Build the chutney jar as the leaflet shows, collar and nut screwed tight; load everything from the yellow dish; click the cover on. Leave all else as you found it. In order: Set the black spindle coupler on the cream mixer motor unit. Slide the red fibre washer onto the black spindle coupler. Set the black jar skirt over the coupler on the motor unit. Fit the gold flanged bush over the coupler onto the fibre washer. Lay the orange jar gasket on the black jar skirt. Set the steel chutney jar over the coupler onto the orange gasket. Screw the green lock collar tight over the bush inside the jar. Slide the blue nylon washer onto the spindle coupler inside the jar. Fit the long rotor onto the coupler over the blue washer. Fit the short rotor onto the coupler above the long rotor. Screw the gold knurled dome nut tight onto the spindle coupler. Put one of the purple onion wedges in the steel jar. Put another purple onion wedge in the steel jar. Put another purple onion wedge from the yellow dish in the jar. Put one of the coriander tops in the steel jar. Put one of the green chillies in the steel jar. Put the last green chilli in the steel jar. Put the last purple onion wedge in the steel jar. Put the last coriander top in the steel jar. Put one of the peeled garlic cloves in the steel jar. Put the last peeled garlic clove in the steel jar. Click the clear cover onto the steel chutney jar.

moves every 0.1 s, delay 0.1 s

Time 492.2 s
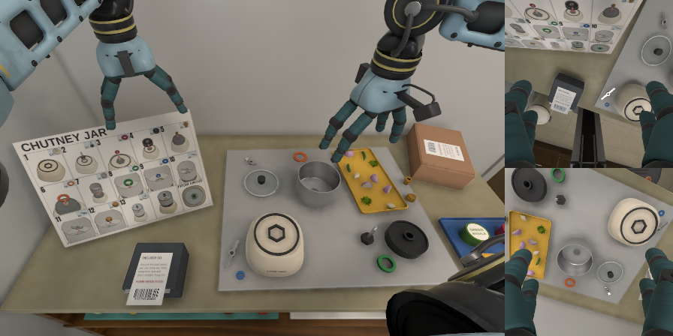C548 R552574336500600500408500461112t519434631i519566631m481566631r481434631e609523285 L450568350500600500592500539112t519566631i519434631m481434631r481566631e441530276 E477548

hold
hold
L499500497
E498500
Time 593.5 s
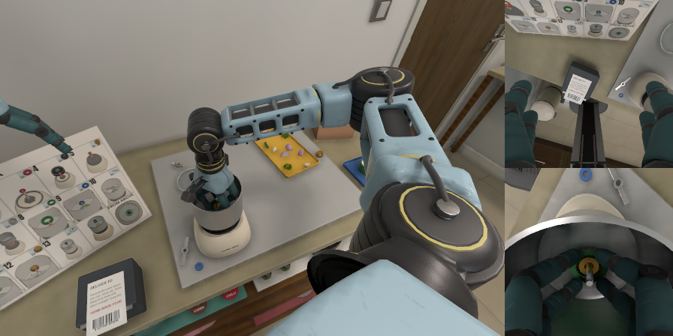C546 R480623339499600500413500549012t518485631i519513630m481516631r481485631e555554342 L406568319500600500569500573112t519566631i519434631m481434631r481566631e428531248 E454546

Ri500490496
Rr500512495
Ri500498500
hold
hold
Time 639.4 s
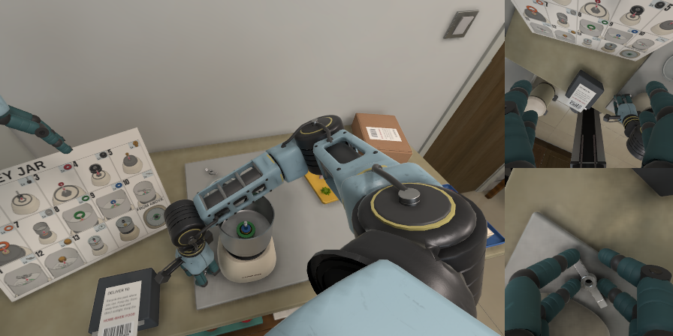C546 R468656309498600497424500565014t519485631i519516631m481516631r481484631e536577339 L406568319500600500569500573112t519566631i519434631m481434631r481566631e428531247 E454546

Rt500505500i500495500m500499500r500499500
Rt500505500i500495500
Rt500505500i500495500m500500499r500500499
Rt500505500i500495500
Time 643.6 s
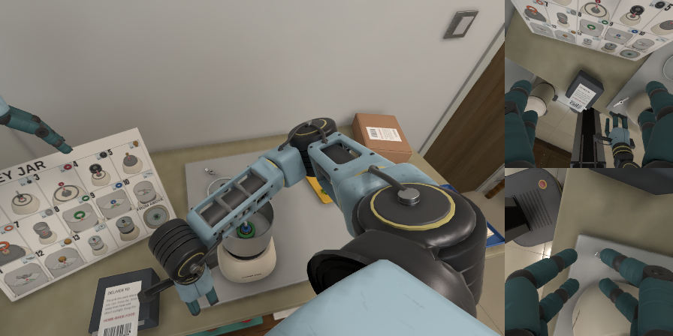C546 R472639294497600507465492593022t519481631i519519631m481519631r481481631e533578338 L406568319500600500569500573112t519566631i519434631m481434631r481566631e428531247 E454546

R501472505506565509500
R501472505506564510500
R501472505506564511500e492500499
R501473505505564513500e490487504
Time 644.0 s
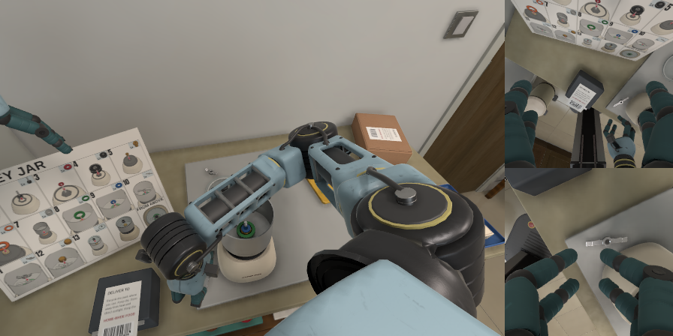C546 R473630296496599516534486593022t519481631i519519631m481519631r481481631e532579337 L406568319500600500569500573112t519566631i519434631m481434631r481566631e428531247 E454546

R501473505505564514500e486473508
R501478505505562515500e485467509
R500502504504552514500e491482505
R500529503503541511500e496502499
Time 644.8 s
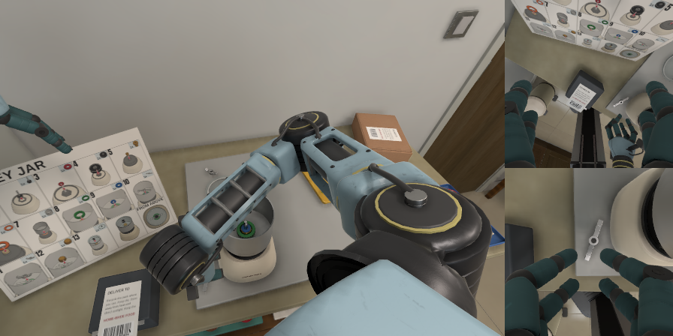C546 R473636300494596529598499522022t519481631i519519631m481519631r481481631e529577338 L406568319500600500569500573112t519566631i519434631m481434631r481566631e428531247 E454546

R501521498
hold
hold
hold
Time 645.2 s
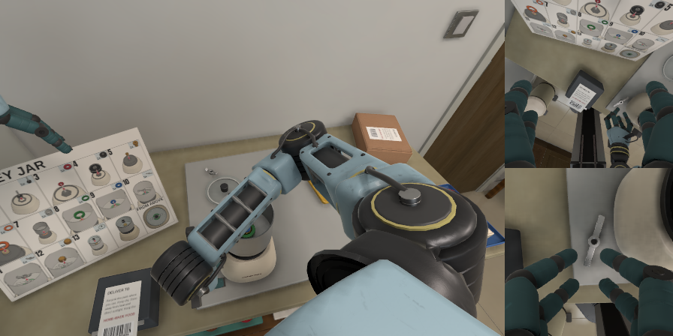C546 R473643300494596529598500520022t519481631i519519631m481519631r481481631e529579337 L406568319500600500569500573112t519566631i519434631m481434631r481566631e428531248 E454546

hold
hold
R500489499
R500477499500499499500
R500457499500497499500
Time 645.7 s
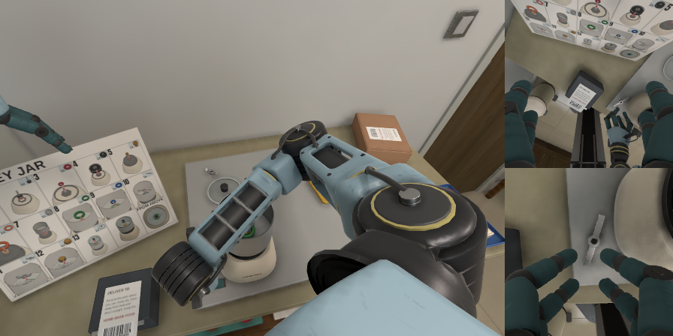C546 R473642300494596529598500520022t519481631i519519631m481519631r481481631e529578337 L406568319500600500569500573112t519566631i519434631m481434631r481566631e428531247 E454546

R499442499500494498500
R499436500499483495500
R499440501498471491500
R499455502496456487500
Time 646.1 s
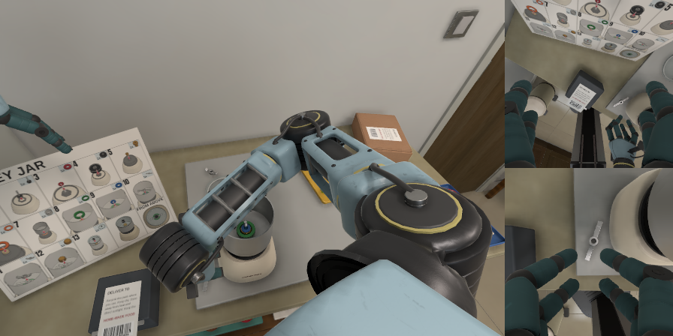C546 R473625300494596527595498530022t519481631i519519631m481519631r481481631e529570340 L406568319500600500569500573112t519566631i519434631m481434631r481566631e428531248 E454546

R499471503495444485500
R499483504495436485500
R498492505494433486500
R498504505494432488500
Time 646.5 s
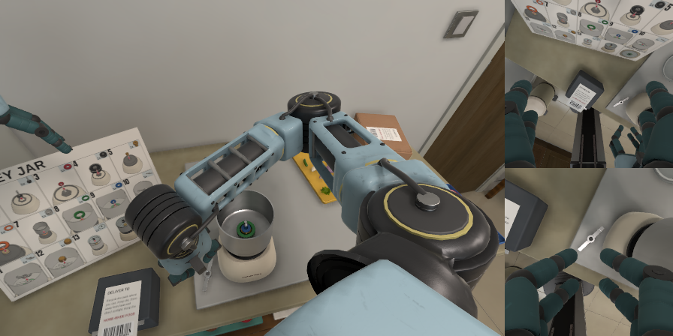C546 R472616301495598519562488578022t519481631i519519631m481519631r481481631e532563342 L406568319500600500569500573112t519566631i519434631m481434631r481566631e428531247 E454546

R498517504494433490500
R498531504494435492500
R498540503494437494500
R499545504494439495500
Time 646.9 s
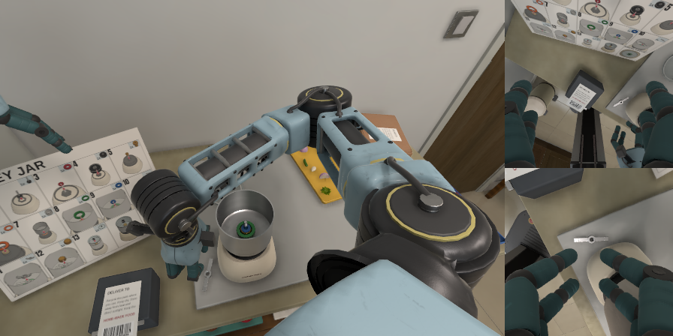C546 R472622303496600509494491599022t519481631i519519631m481519631r481481631e535564342 L406568319500600500569500573112t519566631i519434631m481434631r481566631e428531247 E454546

R499547503494441497500e506507499
R499545503494447498500e503508498
R499541502495455500500
R500534501496468500500
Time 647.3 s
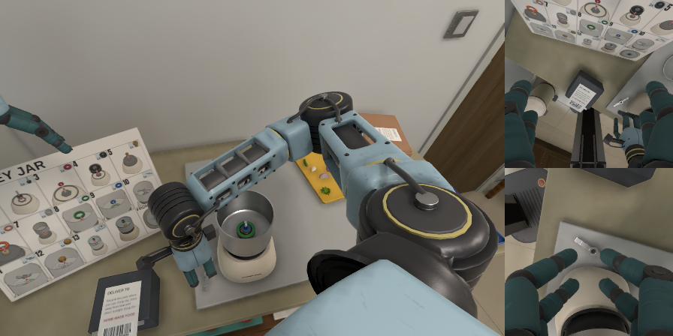C546 R471636304498600500437498578022t519481631i519519631m481519631r481481631e537567342 L406568319500600500569500573112t519566631i519434631m481434631r481566631e428531247 E454546

R500527500498480500500
R500517499
R500509499
hold
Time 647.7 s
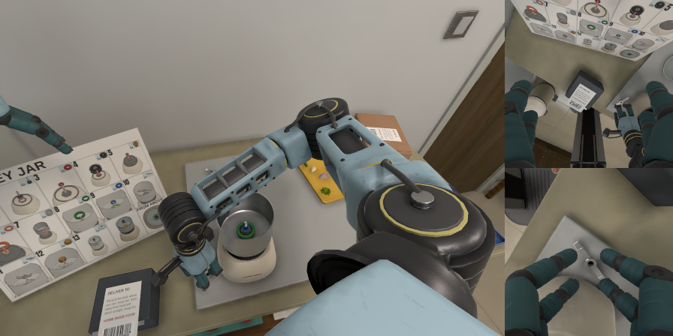C546 R471645304498600497421500562022t519481631i519519631m481519631r481481631e536569341 L406568319500600500569500572112t519566631i519434631m481434631r481566631e428531247 E454546

hold
hold
R500507499
R500515499
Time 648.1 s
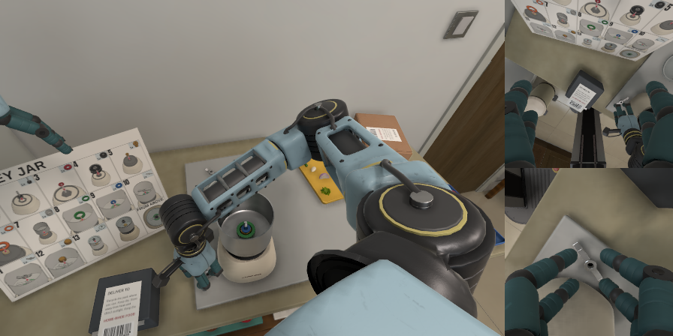C546 R471646304498600497421500561022t519481631i519519631m481519631r481481631e536570341 L406568319500600500569500573112t519566631i519434631m481434631r481566631e428531247 E454546

R499523500
R500525500
R500523500
R500518499500499501500
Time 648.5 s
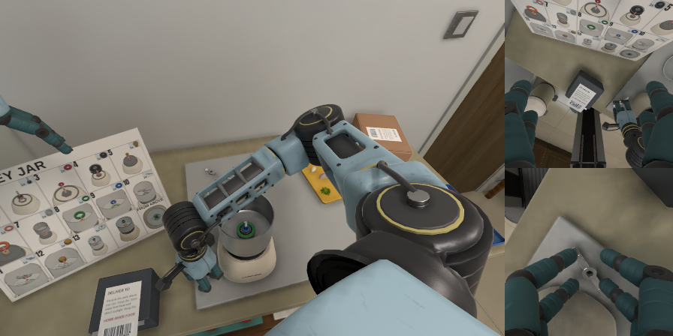C546 R471653305498600497421500561022t519481631i519519631m481519631r481481631e535573340 L406568319500600500569500573112t519566631i519434631m481434631r481566631e428531247 E454546

hold
hold
hold
hold
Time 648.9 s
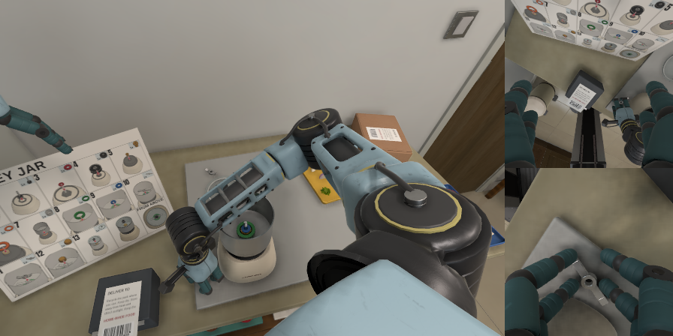C546 R471656305497600497421500561022t519481631i519519631m481519631r481481631e535574340 L406568319500600500569500573112t519566631i519434631m481434631r481566631e428531247 E454546

Rt500505500i500496500m500495500r500505500
hold
Rt500505500i500496500m500495500
Rt500505500i500496500m500495500r500505500
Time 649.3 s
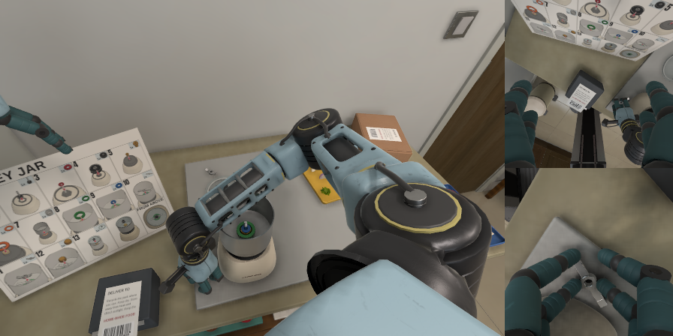C546 R471656305497600497421500561014t519486631i519516631m481515631r481485631e535574340 L406568319500600500569500573112t519566631i519434631m481434631r481566631e428531247 E454546

Rt500505500i500496500m500499500r500499500
Rt500505500i500496500r500499500
Rt500505500i500496500m500500499
Rt500505500i500496500
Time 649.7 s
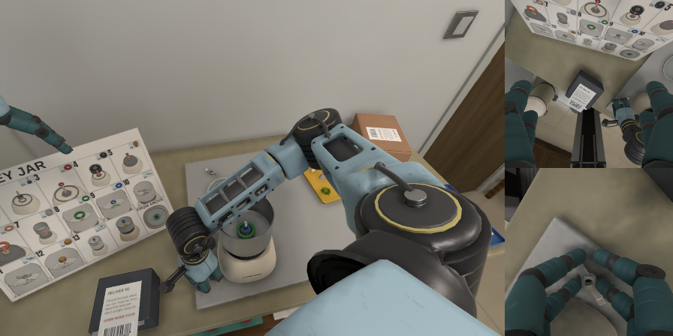C546 R471656305497600497421500561003t519492631i519511631m481515631r481484631e535574340 L406568319500600500569500573112t519566631i519434631m481434631r481566631e428531247 E454546

R500500498t500504500i500496500
Ri500496500
Ri500495500
Rt500502499i500498499m500498500r500503499
Rt500505498i500493497m500493498r500508497
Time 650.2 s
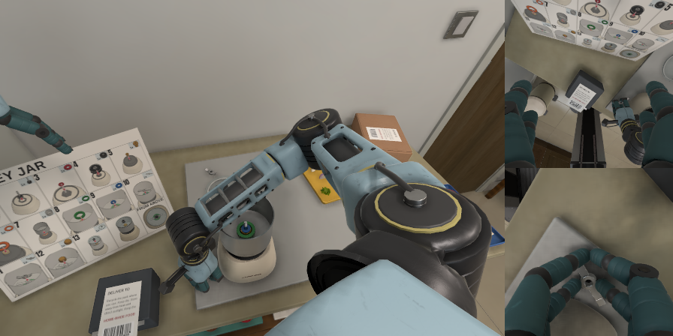C546 R471656305497600497421500561000t519494631i519508632m481515631r481484631e535574340 L406568319500600500569500573112t519566631i519434631m481434631r481566631e428531247 E454546

Rt500506497i500493496m500492497r500509497
Rt500503499i500496498m500496499r500505499
Rt500503499
hold
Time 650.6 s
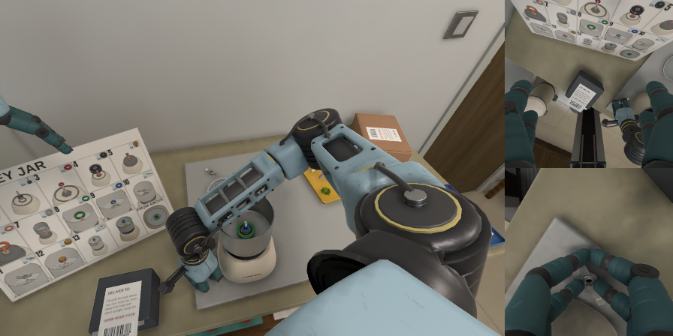C546 R470656305497600497421500561000t519495631i519508631m481513630r481487630e535574340 L406568319500600500569500573112t519566631i519434631m481434631r481566631e428531247 E454546

Rr500503499
Rt500502499i500496498
hold
R501499495500497500500
R502498489500493500500
R502498482500488500500i500497498
R503498476500484500500i500496498
R503499472500481500500
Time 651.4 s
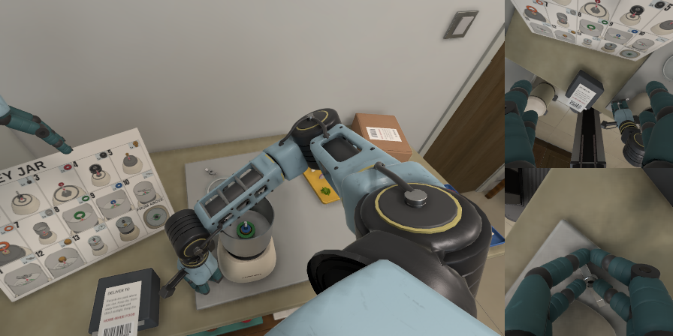C546 R471655302498600497416500554000t519495631i519508631m481511630r481490630e534574339 L406568319500600500569500573112t519566631i519434631m481434631r481566631e428531247 E454546

R503500472500480500500t500503499
R503500475500482500500
R503501480500485500500
R502501487r500501500
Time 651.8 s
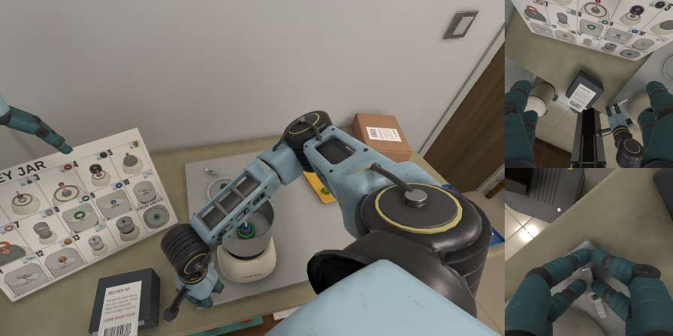C546 R472655294498600497407500536000t519496631i519508630m481510630r481490630e530575339 L406568319500600500569500573112t519566631i519434631m481434631r481566631e428531247 E454546

Rt500502499
Rt500498499i500500499m500502500r500498500
R500500498500499500500t500490500i500507500m500506501r500494501
Rt500485500i500511500m500508501r500491501
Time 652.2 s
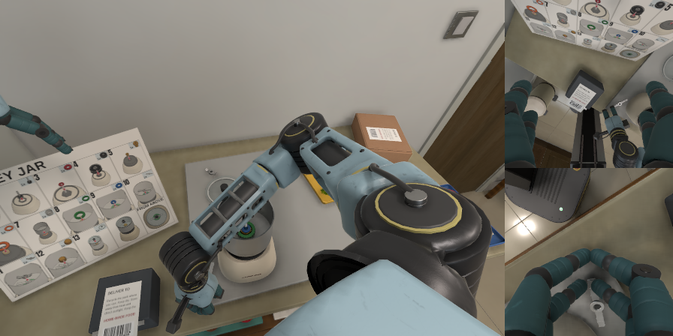C546 R472656292498600496405500531000t519494631i519509630m481511630r481489630e529575338 L406568319500600500569500573112t519566631i519434631m481434631r481566631e428531247 E454546

Ri500510501m500507501
Rr500495501
Rt500498500
Ri500501500
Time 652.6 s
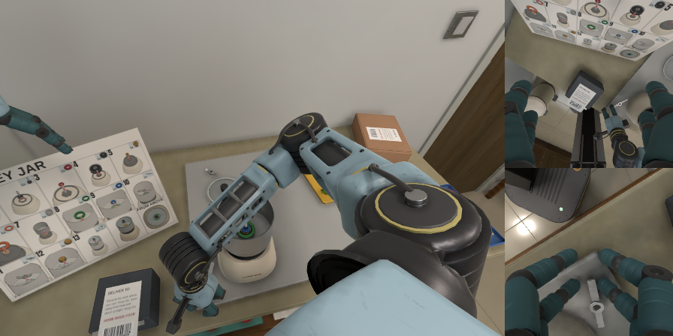C546 R472656292499600496405500530022t519481631i519519631m481519631r481481631e529576338 L406568319500600500569500573112t519566631i519434631m481434631r481566631e428531247 E454546

Rt500501500
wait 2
R501490498500502500500
R501481499501506500500
R500473500502519500500
R500470502504534500500
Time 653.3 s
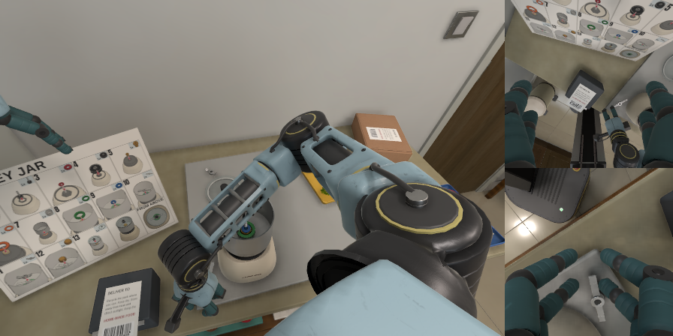C546 R472651292498600497407499536022t519481631i519519631m481519631r481481631e530574339 L406568319500600500569500573112t519566631i519434631m481434631r481566631e428531247 E454546

R500470504505548501500
R501471505506557502500
R501471505506562503500
R501471505506565505500e499499500
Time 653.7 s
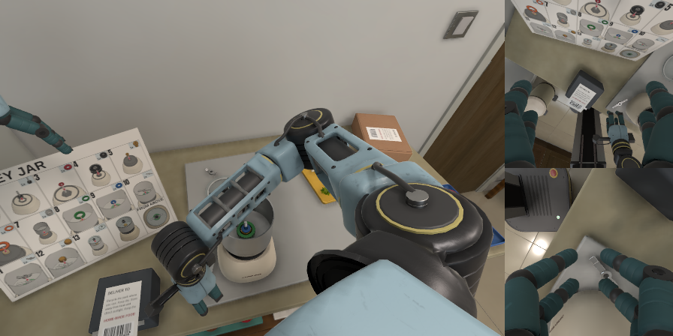C546 R472642293497600504440495580022t519481631i519519631m481519631r481481631e531573339 L406568319500600500569500573112t519566631i519434631m481434631r481566631e428531247 E454546

R500471505506566506500
R500472505506566508500
R500472505505566509500
R501472505505566511500
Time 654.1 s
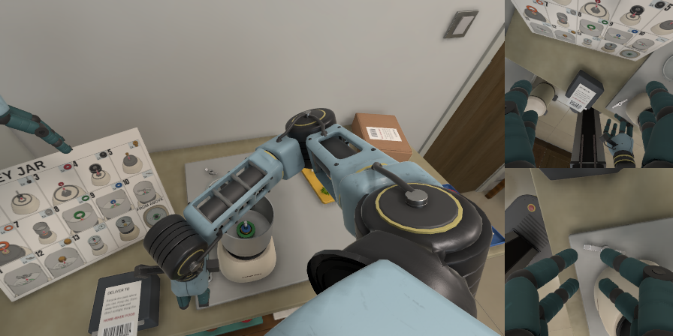C546 R472633296495599513507488599022t519481631i519519631m481519631r481481631e531573340 L406568319500600500569500573112t519566631i519434631m481434631r481566631e428531247 E454546

R501472505505565512500
R501472505505565514500
R500472505505565515500e491493501
R500478505504563516500e488479504
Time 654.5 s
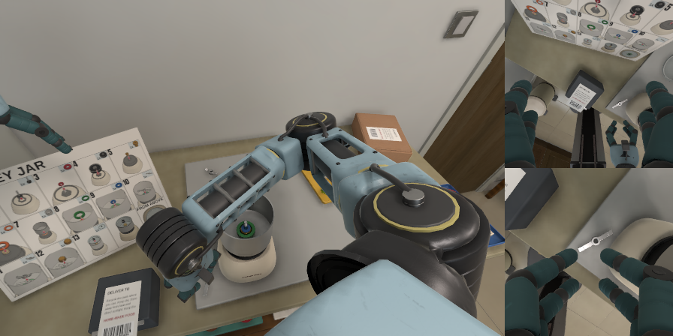C546 R473624298494597522571489570022t519481631i519519631m481519631r481481631e530574339 L406568319500600500569500573112t519566631i519434631m481434631r481566631e428531247 E454546

R500502504504552514500e489481504
R500530503503539511500e494497500
R501549502502524507500
R501556500
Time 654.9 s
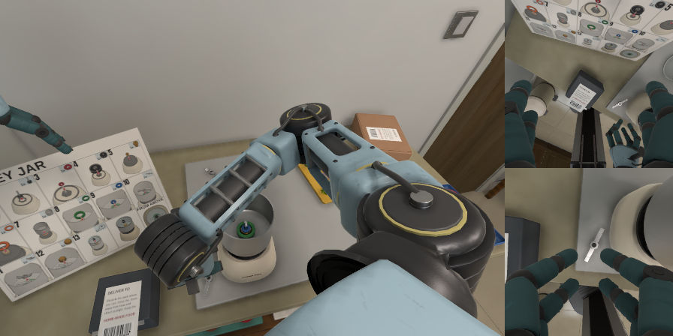C546 R472629300493596528596499528022t519481631i519519631m481519631r481481631e528572340 L406568319500600500569500573112t519566631i519434631m481434631r481566631e428531247 E454546

R502548499
R501536498
R501522498
hold
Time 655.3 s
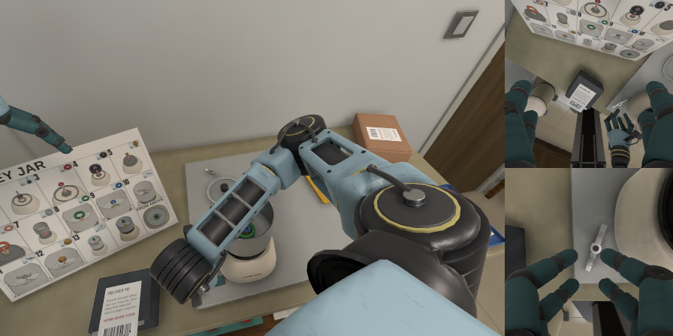C546 R473642300493595529597500524022t519481631i519519631m481519631r481481631e528577338 L406568319500600500569500573112t519566631i519434631m481434631r481566631e428531247 E454546

hold
hold
hold
hold
R500490499
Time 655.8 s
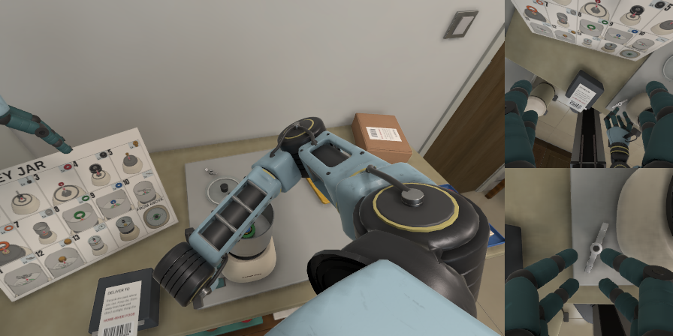C546 R473643300493595529597500524022t519481631i519519631m481519631r481481631e528577338 L406568319500600500569500573112t519566631i519434631m481434631r481566631e428531247 E454546

R500479499
R500460499
R500445499500498499500
R500438499500490496500
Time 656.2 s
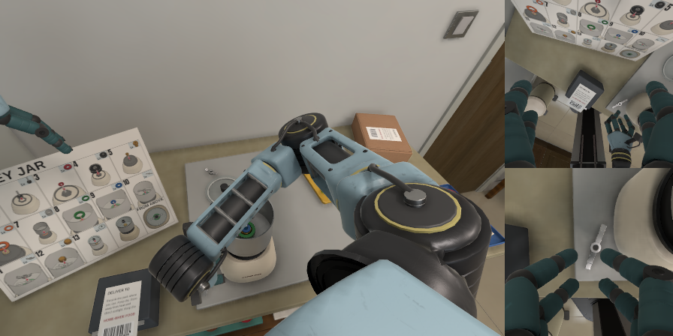C546 R473634300492596529597500524022t519481631i519519631m481519631r481481631e528574339 L406568319500600500569500573112t519566631i519434631m481434631r481566631e428531247 E454546

R500440499499478493500
R500454500498463489500
R500470500497450486500
R500483501496441484500
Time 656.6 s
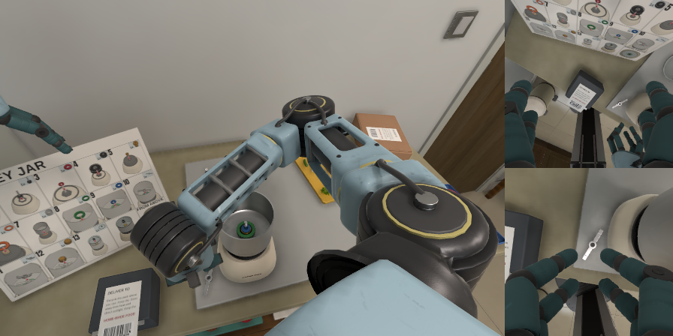C546 R473618300493597525584492554022t519481631i519519631m481519631r481481631e529565341 L406568319500600500569500573112t519566631i519434631m481434631r481566631e428531247 E454546

R500491501495436485500
R500499501495435486500
R500507501495435488500
R500519500495436490500
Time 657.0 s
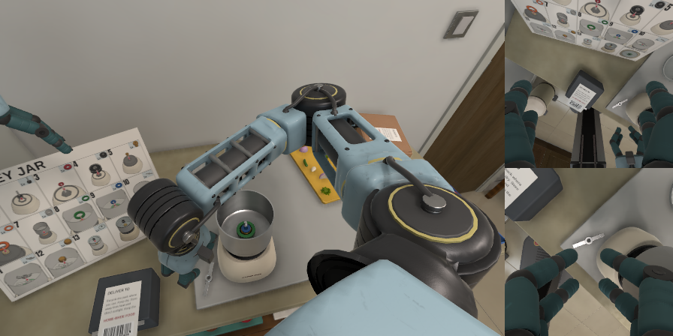C546 R473617300495599515529487595022t519481631i519519631m481519631r481481631e532561342 L406568319500600500569500573112t519566631i519434631m481434631r481566631e428531247 E454546

R500529501495437491500e510502501
R500535501495438493500e508504500
R500538501494439494500
R500539501494440496500
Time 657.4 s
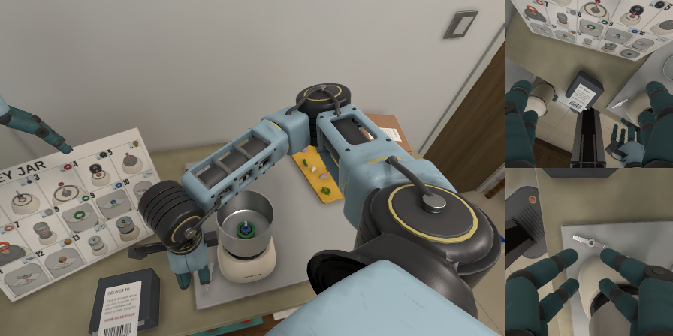C546 R472627301497600507462493592022t519481631i519519631m481519631r481481631e535562342 L406568319500600500569500573112t519566631i519434631m481434631r481566631e428531247 E454546

R501538500494442497500
R501536500495448499500
R501533500495457500500
R500529500497470500500
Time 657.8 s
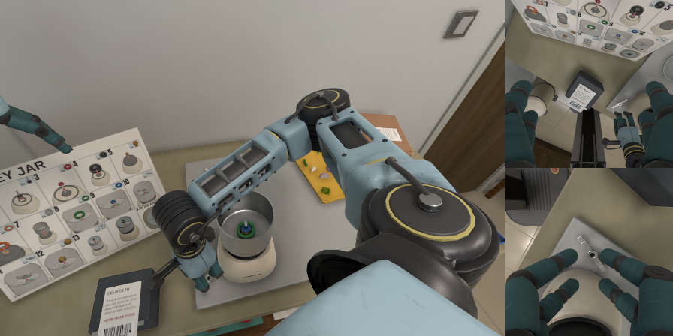C546 R473639301498600499418499557022t519481631i519519631m481519631r481481631e536565342 L406568319500600500569500573112t519566631i519434631m481434631r481566631e428531247 E454546

R500523499498481500500
R500515498
R500508499
hold
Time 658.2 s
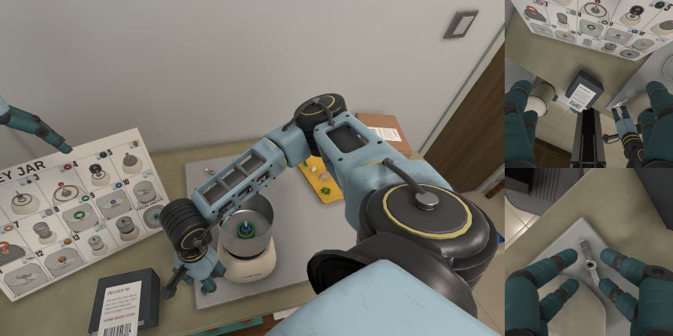C546 R472645301499600496409500542022t519481631i519519631m481519631r481481631e535567341 L406568319500600500569500573112t519566631i519434631m481434631r481566631e428531247 E454546

hold
hold
hold
R500507499500499500500
R500514499
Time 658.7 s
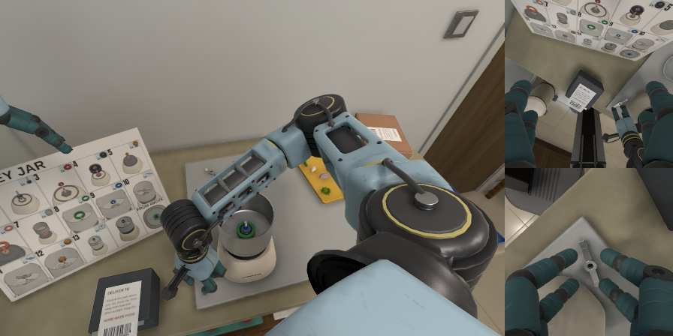C546 R473646301499600496409500542022t519481631i519519631m481519631r481481631e535568341 L406568319500600500569500573112t519566631i519434631m481434631r481566631e428531247 E454546

R499522499
R499524499
R499522499
R500517499
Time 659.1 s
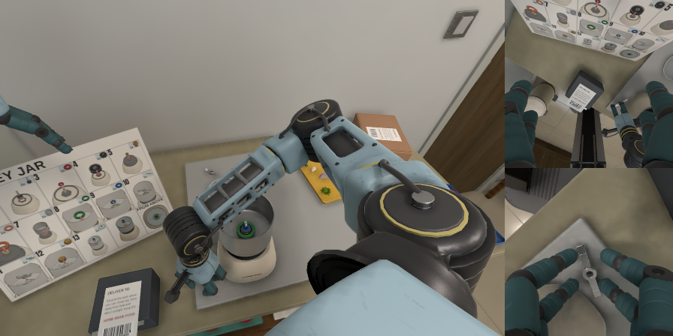C546 R472653301499600496409501541022t519481631i519519631m481519631r481481631e534571341 L406568319500600500569500573112t519566631i519434631m481434631r481566631e428531247 E454546

R500511499
hold
hold
hold
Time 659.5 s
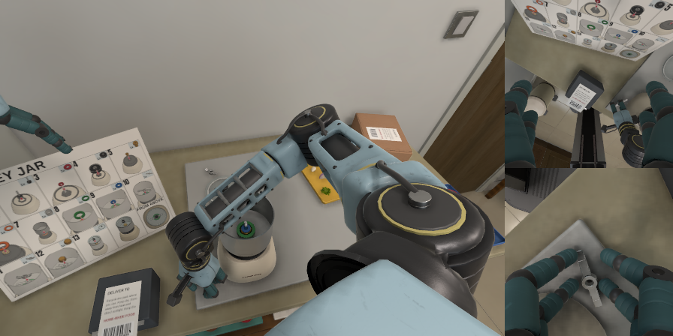C546 R472656301499600496409500541022t519481631i519519631m481519631r481481631e533572340 L406568319500600500569500573112t519566631i519434631m481434631r481566631e428531247 E454546

hold
Rt500504500i500495500m500495500r500505500
hold
Rt500504500r500505500
Rt500504500i500495500m500495500r500505500
